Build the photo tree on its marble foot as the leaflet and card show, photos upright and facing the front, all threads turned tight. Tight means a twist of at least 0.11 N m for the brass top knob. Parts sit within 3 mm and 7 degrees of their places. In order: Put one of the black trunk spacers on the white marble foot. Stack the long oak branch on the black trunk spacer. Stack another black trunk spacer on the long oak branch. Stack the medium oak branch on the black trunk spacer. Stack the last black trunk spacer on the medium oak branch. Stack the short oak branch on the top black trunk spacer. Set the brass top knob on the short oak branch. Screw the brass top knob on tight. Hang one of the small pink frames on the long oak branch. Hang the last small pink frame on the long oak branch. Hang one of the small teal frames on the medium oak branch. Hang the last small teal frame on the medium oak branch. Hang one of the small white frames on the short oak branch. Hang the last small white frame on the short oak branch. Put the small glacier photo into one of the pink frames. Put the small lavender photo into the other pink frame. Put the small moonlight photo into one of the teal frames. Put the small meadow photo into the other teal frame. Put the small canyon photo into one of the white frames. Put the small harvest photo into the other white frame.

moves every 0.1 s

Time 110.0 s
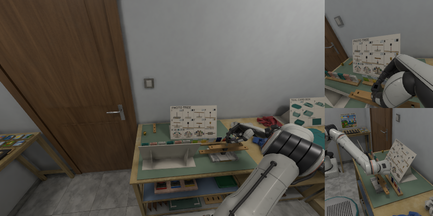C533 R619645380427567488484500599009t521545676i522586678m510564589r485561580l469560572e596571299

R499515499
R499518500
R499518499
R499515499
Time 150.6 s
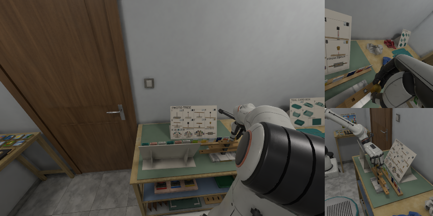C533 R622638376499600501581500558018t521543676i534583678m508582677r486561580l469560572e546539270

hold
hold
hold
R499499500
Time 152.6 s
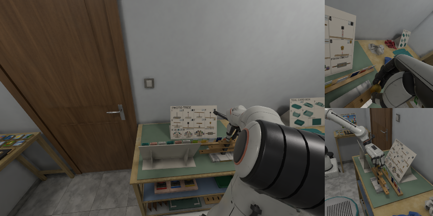C533 R618642380501600502582499558018t521543676i534582677m508582677r486561580l469560572e546539272

hold
hold
R500501500
R500503500499503500500
R499503500498514501500i498491497m500494497
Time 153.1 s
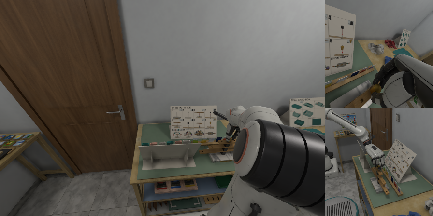C533 R618643380501600501583499556018t521543676i534582677m508582677r486561580l469560572e547539273

R500502499499525500500
R500502499500530500500
R500501499500528499500
R500499500500492500500
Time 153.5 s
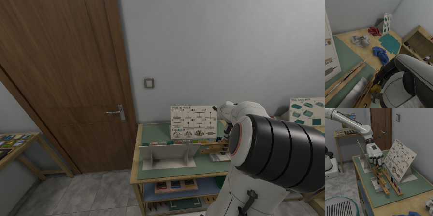C533 R618643379500600501598500519018t521543676i534582678m509582677r486561580l469560572e548540279

hold
hold
hold
hold
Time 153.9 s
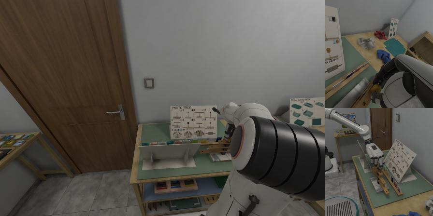C533 R618643380500600501594500535018t521543676i534583678m509582677r486561580l469560572e547540276

R500501499499514499500
R500502499499528499500
R500502500499532499500
R500502500499533500500
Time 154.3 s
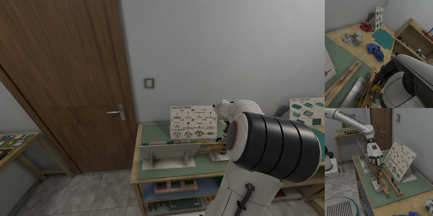C533 R618643379501600501600499504018t521543676i534582678m509582677r486561580l469560572e549541283

R500502499499533500500
R500502499499532500500
R500502500499533500500
R500501500499532500500
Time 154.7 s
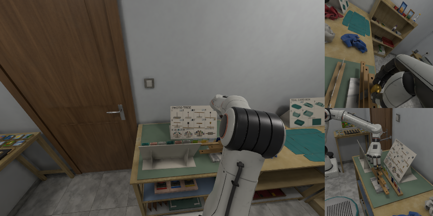C533 R618643379501600501589500455018t520543676i534582678m509582677r486561580l469560572e553547297

R500502500499533500500t504517495m500494498
R500502499499533501500
R500501499499533501500
R500502500500530500500
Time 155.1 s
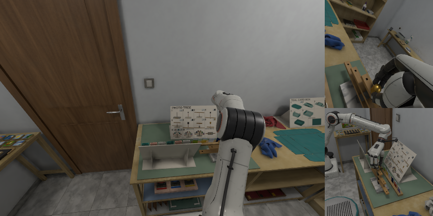C533 R617643379501600500556500417018t521543676i534583678m509583677r486561580l469560572e558556309

R500502500500518500500
hold
hold
R500501500500500501500
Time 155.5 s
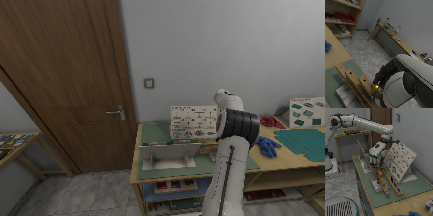C533 R617643379501600500542499409018t521544676i534583678m509583678r486561580l469560572e561559313

R500499499
R500497499
R500494499
R500492499
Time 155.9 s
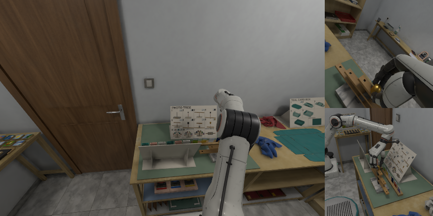C533 R617643379500600499542499409018t521543676i534583678m509583678r486561580l469560572e561559313

R500491499
hold
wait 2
R500497499t502509498i499494498m500495498
R500499499t500501500i500499500m500499500
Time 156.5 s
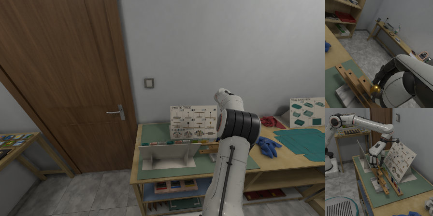C533 R617642379500600500542500409019t522543676i534583678m509583678r486561580l469560572e561559313

Rt500499500i500501500m500501500
Rt500499500i500502500m500502500
Rt500498500i500502500m500502500
Rt500498500i500503500m500502500
R499500499t500495500i500508500m500509499r500499502l500499502
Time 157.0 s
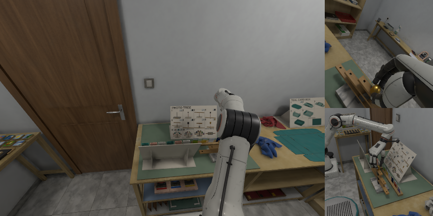C533 R618641379500600500542500409024t522541676i534586678m509586679r486561580l469560572e561559313

Rt500497500m500509499r500497508l501497507
Rt500499500m500506499r500498505l500498505
R499500498t500502500m500501500r500496506l501496505
Rr500497505l501498504
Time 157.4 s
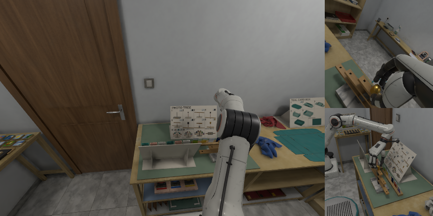C533 R617642379500600500542500409034t521538676i534593678m509595678r486558586l469556578e561559313

Rl501498504
Rr500500503
Rr500501502l501500502
R499500499500489500500r500501502l501501502
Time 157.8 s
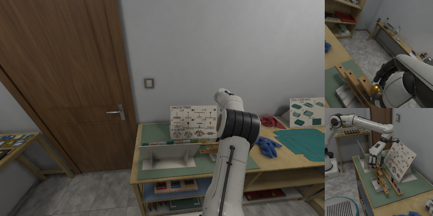C533 R617642379500600500542500409033t522539676i534593678m509594678r486556591l470554582e561559313

R500501499500470500500r500501502
R499501498500457500500l500501501
R499500499500453500500r500500501
R499499499501452500500l500500501
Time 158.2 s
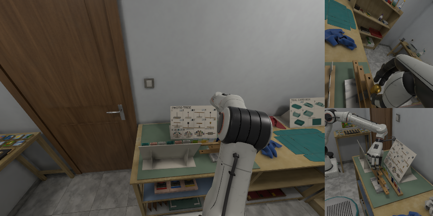C533 R618643379500600499584500446033t522539676i534593678m509594678r486557593l470555584e554549300

R499498499501451500500
R499498499501452500500
R499498499501456500500t500504500i500495500m500496500
R499498499502462500500m500495500
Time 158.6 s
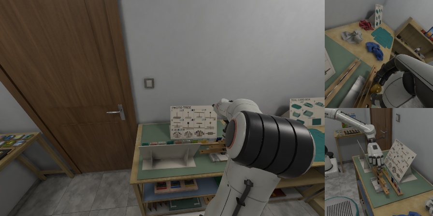C533 R618643379500600498599501516031t522540676i534592678m509593678r486557594l470555585e548541282

R499498499502468500500t500504500i500495500m500495500
R499499499501470500500t500499500i500495500m500495500
R500499499501478500500i500495500m500495500
R501498499502491500500i500494500m500495500
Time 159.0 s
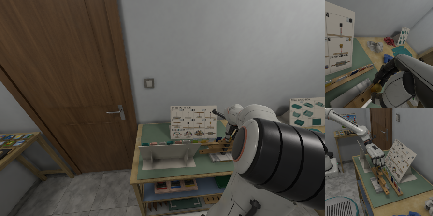C533 R617643380500600498583501556023t522542677i534586678m509587678r486557594l470555585e547539274

Ri499500500m500499500
Rt500507499i499496499m500498499r500500499l500500499
Rt501514497i498493497m500495497r500500496l501500496
Rt501518495i498490496m500492496l501501496
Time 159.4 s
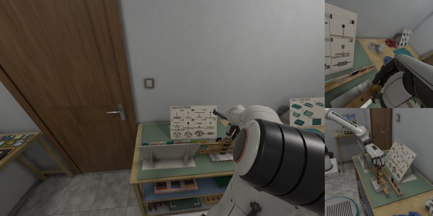C533 R617643380500600500582500557020t522544676i534585678m509585678r486557592l470555583e547539273

Ri498491497r500500496l501501496
Ri498490497m499492497r500500496l501501496
Rt501516496r500500496
R501497500r500501496l500501497
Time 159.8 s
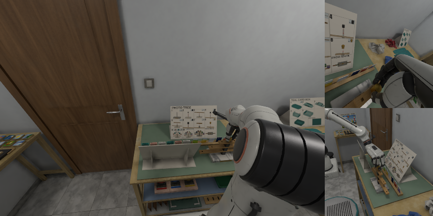C533 R617643380500600500582500557019t521544676i534584678m509585677r486557587l470556578e547539273

Rr500501496l500501497
hold
Rt502517495r499501496l500501497
hold
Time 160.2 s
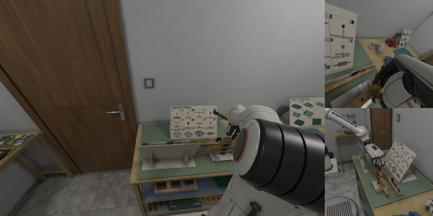C533 R618643380500600500582500557019t521544676i534584678m508584677r486558583l470558575e547539273

R500498499500503500500
R500498499500514500500r500502498l500501498
R501498499500525499500
R501498499500530499500
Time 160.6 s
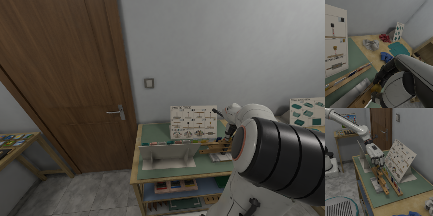C533 R618643379500600500592500540019t522544676i534584678m508584677r486559580l469559572e547539276

R501498499500535499500t501517495r499502499
R501498499499541499500
R501497499499545499500
R501497499499547500500
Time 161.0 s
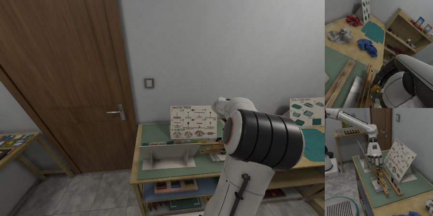C533 R618643379500600501598500480019t522543676i533583678m508583677r485561579l469559572e550543289

R501498498499547500500
R500498498499548500500
R500497498499548500500
R500498499499542501500
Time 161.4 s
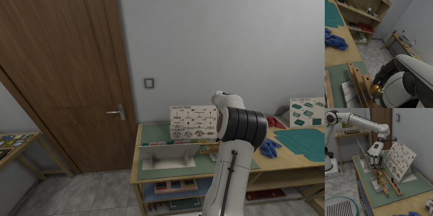C533 R618643379501600501559500419019t521543676i533583678m508583677r485561579l469559572e558554308

R500498499499522501500
hold
hold
R500497499500500501500t502516496i499493498m500495498
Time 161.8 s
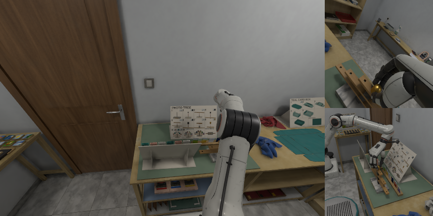C533 R618643379501600500542499409019t521543676i533583678m508583677r485561579l469559572e561559313

R499496499t501506498i500497499m500498499
R499494499t500499500i500501500m500501500
R500492498t500499500
R501493495t500498500i499502500m500501500
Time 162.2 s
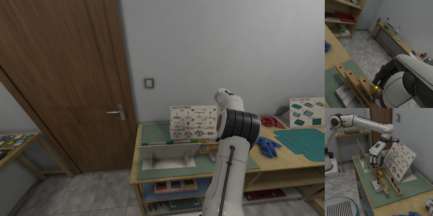C533 R617642379500600500542500409021t521542676i534584678m508585678r485561579l469559572e561559312

R503498493500499500500t500498500i500502500m500502500
R505500496500495500500t500497500i500505500m500505500r500500501l500500501
R507500499500491500500t500498499i500508500m500507500r500499502l500499502
R508500501500489500500t501500499m500506500r500497509l501497507
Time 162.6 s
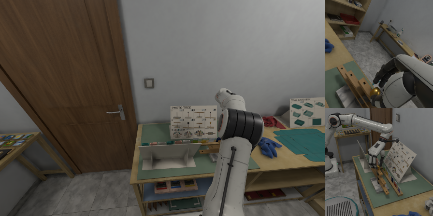C533 R620641378500600500549500413033t520535677i533589678m508590678r486561580l468559573e561557311

R507499501500489500500t502502499r500498506l502496507
R507499501500489500500r501496506l501498507
R507499500500488499500t501503500m501501500r501498505l501500505
R506499499500488499500l500501504
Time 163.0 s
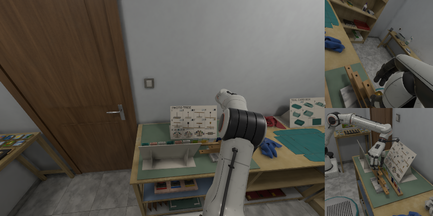C533 R623641379500600499563500423037t522535676i533593678m509593678r486556589l469556581e560555308

R506498499501489500500t500503500r500500503l501500503
R506499498501489500500r499500502
R505499498500489499500r499501502
R504498498500489499500t499502500
